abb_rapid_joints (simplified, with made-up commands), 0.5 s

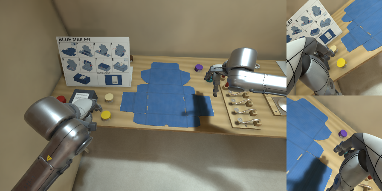R joints 94 36 -85 88 72 -72 76, 740 -18 180, -16 0 -99, 99 0 -16, 104, tips 9 -10 133, 25 112 135, 6 113 135, -11 113 131. L joints 6 77 19 130 75 -92 36, 488 483 232, -8 1 -100, -100 0 8, 104, tips 9 10 133, 25 -112 135, 6 -113 135, -11 -113 131. Torso joints 596. Base. Camera 253 273 743, 59 5 -81, 7 -100 -1
T_ROB_R: MoveAbsJ [94.0,36.3,-85.0,88.5,72.1,-72.1,76.4], v10, fine, tool0;
T_ROB_R: g_MoveTo 103.7;
T_ROB_R: Set_thumb [8.7,-10.1,133.0];
T_ROB_R: Set_index [24.9,112.4,134.9];
T_ROB_R: Set_middle [6.5,112.8,135.3];
T_ROB_R: Set_ring [-11.4,113.2,131.3];
T_ROB_L: MoveAbsJ [5.8,76.8,19.2,130.0,74.6,-91.7,35.7], v10, fine, tool0;
T_ROB_L: g_MoveTo 103.7;
T_ROB_L: Set_thumb [8.7,10.1,133.0];
T_ROB_L: Set_index [24.9,-112.4,134.9];
T_ROB_L: Set_middle [6.5,-112.6,135.3];
T_ROB_L: Set_ring [-11.4,-113.2,131.3];
Set_torso [596.4];
Set_base [0.0,0.0,0.0];

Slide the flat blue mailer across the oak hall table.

T_ROB_R: MoveAbsJ [90.8,32.0,-86.0,78.6,72.9,-68.6,70.6], v150, fine, tool0;
T_ROB_R: Set_thumb [8.8,-9.9,133.1];
T_ROB_R: Set_index [24.9,112.2,134.9];
T_ROB_R: Set_middle [6.5,112.7,135.4];
T_ROB_R: Set_ring [-11.4,113.0,131.4];
T_ROB_L: MoveAbsJ [35.8,68.5,-14.8,112.4,64.4,-90.3,36.3], v300, fine, tool0;
T_ROB_L: Set_thumb [8.8,9.9,133.1];
T_ROB_L: Set_index [24.9,-112.5,134.8];
Set_base [-0.1,0.0,0.0];
